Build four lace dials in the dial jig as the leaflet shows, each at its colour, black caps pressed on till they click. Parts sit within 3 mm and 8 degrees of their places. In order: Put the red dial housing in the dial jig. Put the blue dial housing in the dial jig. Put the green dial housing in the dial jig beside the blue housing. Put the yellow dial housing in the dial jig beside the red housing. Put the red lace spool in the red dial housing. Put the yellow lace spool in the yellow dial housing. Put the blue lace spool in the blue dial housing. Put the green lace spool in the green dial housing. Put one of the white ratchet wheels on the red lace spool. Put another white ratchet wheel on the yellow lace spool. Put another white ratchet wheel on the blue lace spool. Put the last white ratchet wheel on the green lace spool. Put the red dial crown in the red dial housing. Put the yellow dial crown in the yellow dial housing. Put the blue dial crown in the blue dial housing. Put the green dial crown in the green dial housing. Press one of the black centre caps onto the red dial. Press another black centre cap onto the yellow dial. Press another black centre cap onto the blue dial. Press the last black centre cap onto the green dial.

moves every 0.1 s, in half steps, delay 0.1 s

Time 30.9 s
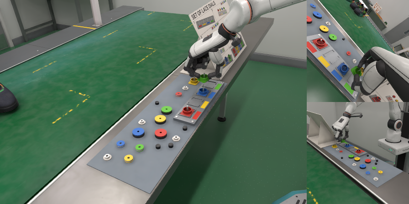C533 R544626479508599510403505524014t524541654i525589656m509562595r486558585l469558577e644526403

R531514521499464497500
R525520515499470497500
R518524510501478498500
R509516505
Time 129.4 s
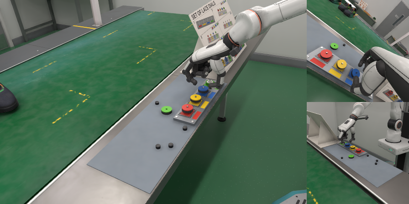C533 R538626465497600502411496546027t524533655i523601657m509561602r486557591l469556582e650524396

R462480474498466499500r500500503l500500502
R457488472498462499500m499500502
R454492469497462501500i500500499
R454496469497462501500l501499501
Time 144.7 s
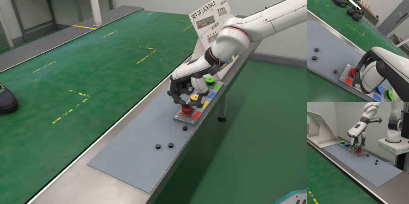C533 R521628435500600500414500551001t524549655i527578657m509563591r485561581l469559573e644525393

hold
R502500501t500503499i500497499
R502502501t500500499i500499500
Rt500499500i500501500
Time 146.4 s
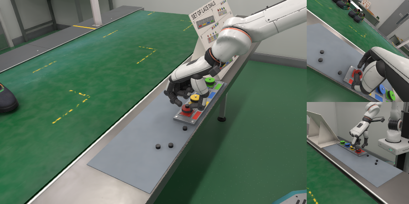C533 R520627426500600500413500549012t525543654i525590657m509561605r486558592l470556583e644524391

R493528447500494500500r500499501l501499502
R498538468
R500534487497498501500
R501518496497498501500
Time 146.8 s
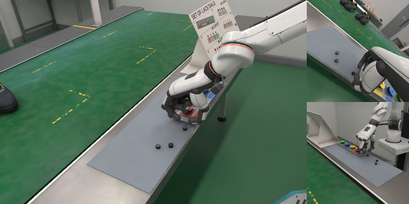C533 R518634416501600501411500546011t525543654i525590657m509562605r486557594l470555585e642525390

hold
hold
hold
hold
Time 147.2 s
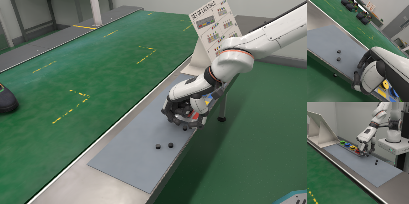C533 R518635416500600500411500545011t525543654i525590657m509562605r486557594l470555585e642525391

R502504501t500502500i500498500
R501508503t500505500i501495500
R501508503
R502504501i501495500
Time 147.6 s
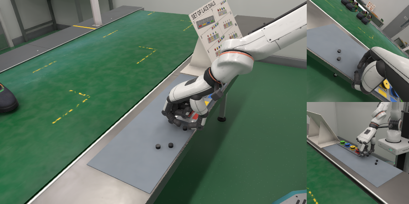C533 R518637416500600500411500545006t525547654i526586657m509562605r486557594l470555585e641525391

Rt500502500i500495500
Rt500502500i500495500
R502498501t499503500i500495500
Rt500503500i501495500
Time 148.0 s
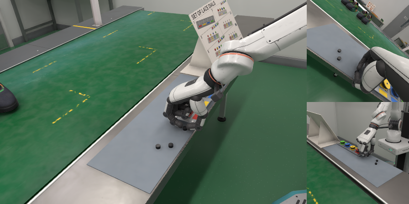C533 R518637416500600500411500545000t525550655i526581657m509562605r486557594l470555585e641525391

Rt500504500i501495500
Rt500500499i500499499
Rt500503498i500497498m500500498r500500498l500501498
Rt500504497i500496497m500500495r500500496l501500496
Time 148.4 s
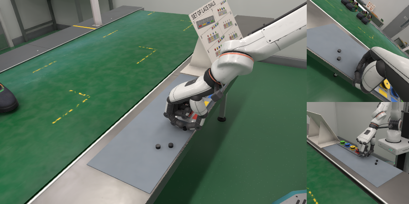C533 R518637416500600500411500545000t524550655i526579657m509562604r486557594l470555584e641525391

R502492501t501504498r500500496l501501496
R502484501i501496498m500500495r500500496l501501496
R504462506t500503499i500497499m500500496r500500496l500501496
R507444515500502500500t500503499m500500496r500501496
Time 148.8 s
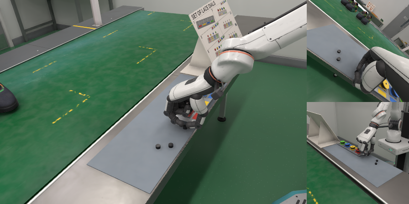C533 R518634416500600500411500545000t525550655i526579657m509562598r486557588l470557579e642525391

R516436539500504500500l500501498
R526446566500504500500r500502499
R535466588500506500500
R540484598500506500500
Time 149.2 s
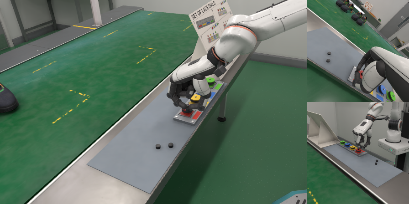C533 R523623429500600500412500548000t524550655i526579657m509562596r486558586l470557577e649524391

R539500600501506498500
R537506595t501504498i501497498m500501500r500500499
R529516569502504501500t501505498i501496498m500501499r500501498l500500499
R519520543m500501497r499501497l500501498
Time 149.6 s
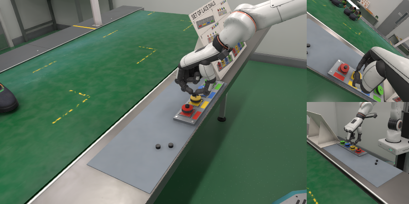C533 R529623447500600500414500551000t525550655i526579657m509562596r486559585l470558577e649524393

R507514515i501495498m500501496r499501497l500501497
Rr500501497
R503500499t500505498i500496498r500501498
Rt500503499i500497498m500500501r500501500l501500501
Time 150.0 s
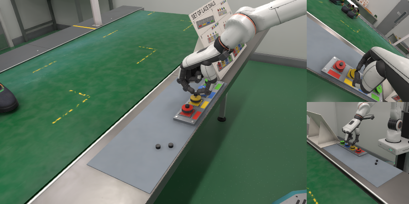C533 R531626450500600500414500551000t525550655i526579657m509563592r486560581l469559574e648524394

Rm500499503r500499502l501499502
Rm500499504r500499503l501499503
R502502501
R502504501
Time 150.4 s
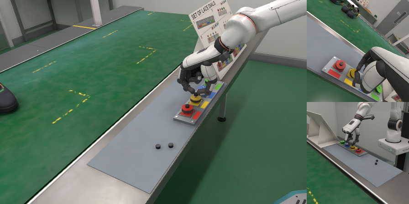C533 R531626450500600500414500551000t524550655i526579657m510562595r486559584l469558577e648524394

R502506501
R502504501
R503506499m499500501r500499501l501499501
R503508499
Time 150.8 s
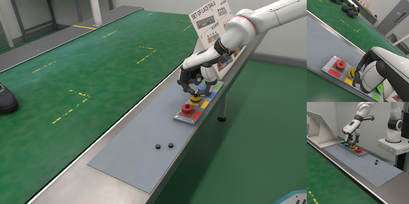C533 R531628450500600500414500551000t524550655i526579657m509562596r486559585l470557577e648524394

R503512499
R502516501
R503522499t500504499
R503526499m500500499r500501499l500501499
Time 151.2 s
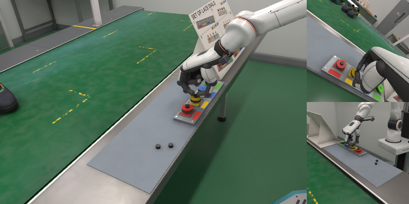C533 R531629450499600501414499551000t524550654i526579656m509562596r486558586l470557578e647524395

R503528499i500496500m500500498r500501498l500501498
R504532499t501505499i501496499m500501497r500501497l500501498
R505534498
R505534498l500501499
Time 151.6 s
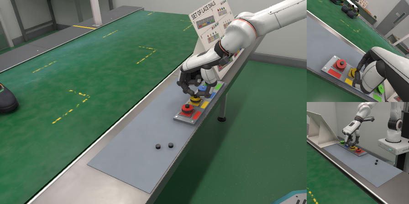C533 R530629451498600501414498551001t524549653i527578655m509563593r486559583l469558576e647524395

R505532498i500496500
R505522498
R505512498
R505506498
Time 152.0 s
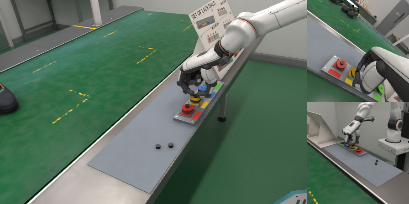C533 R531629450499600501414499551000t524549653i526579655m509563593r486559583l469558575e647524395

R503500497499500497500
hold
R503502499
hold
hold
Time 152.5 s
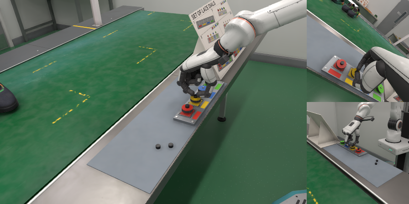C533 R531629450500600500414500551000t524550655i526579656m509563593r486559583l469558575e647524395

R503498499
R503494499
hold
hold
hold
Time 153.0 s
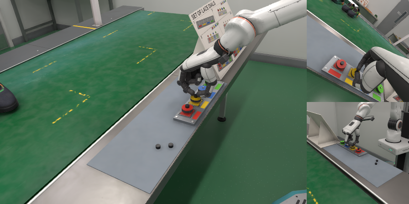C533 R531628450500600500414500551000t524550655i526578656m509563593r486559583l469558575e647524394

R502500501t500503499i500498499
R502502501t500500499i500499500
Rt500499500i500501500
Rt500498500i500502500
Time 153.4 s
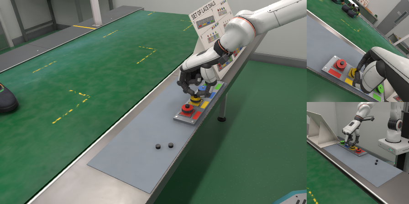C533 R531628450500600500414500551000t524550655i526579656m509563593r486559583l469558575e647524395

Rt500497500i500503500
Rt500496500i499503500
Rt500492500i498510500m500498504r500499503l501498503
Rt500493500i498511500m500498506l501498504
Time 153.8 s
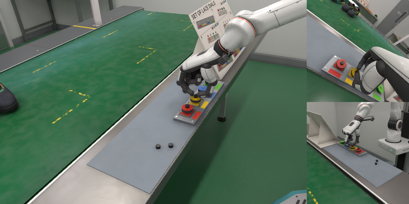C533 R531629450500600500414500551007t524545655i525584656m509563594r486559583l469558576e647524395

Rt500496500m500500504r500496505l500499503
Rm500501508r500497505l500500502
Ri500501500l500500502
R499494496t500503500i500498500m500500503r500500503l501500502
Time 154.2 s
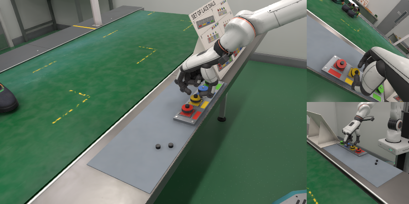C533 R531629450500600500414500551015t524541655i524593657m509562603r486555590l469557580e647524395

R494484485m500500502r500501502l500500502
R485478465500502500500m500500502r500501502l500500502
R472480435r500501502l500500502
R462488413500502500500r500501502l501500502
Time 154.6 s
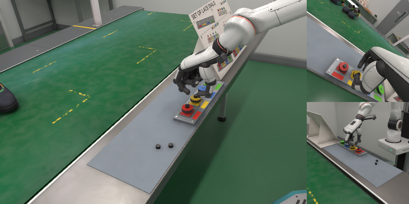C533 R528625445500600500415500552012t524543655i524591657m509562605r486556592l469557582e648524394

R457494405500502500500
R455498402500504500500l501499501
R455498404l500499501
R455502404497502501500l500499501
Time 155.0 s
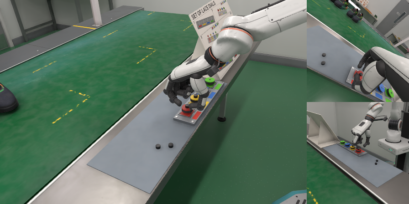C533 R517624422500600501416500555011t524544655i524591657m509562605r486557594l470556584e644524390

R455506402497502501500
R459514410498504499500
R462524415
R471536437499502502500
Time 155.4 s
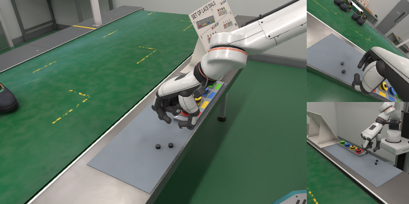C533 R508628401501600500418500557011t524544655i524591657m509562605r486557594l470555584e635527387

R486542466
R496536486
R501518496
hold
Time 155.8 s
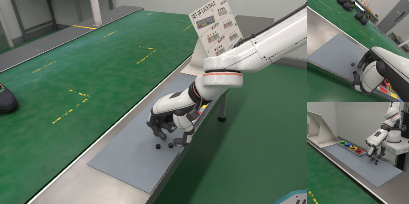C533 R506635396500600501418500557011t524544655i524591657m509562605r486557594l470555584e630528386

hold
hold
hold
R502504501t500502500i500497500
R502510501t501504500i501495500
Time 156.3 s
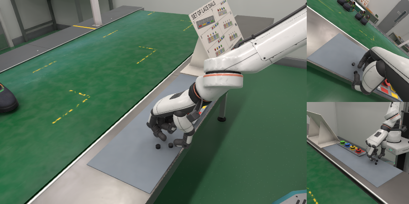C533 R506635396500600500418500557011t524544655i524591657m509562605r486557594l470555584e630528386

R502510501i501495500
R502506501t500503500i501495500
Rt500502500i501495500
Rt499502500i500495500
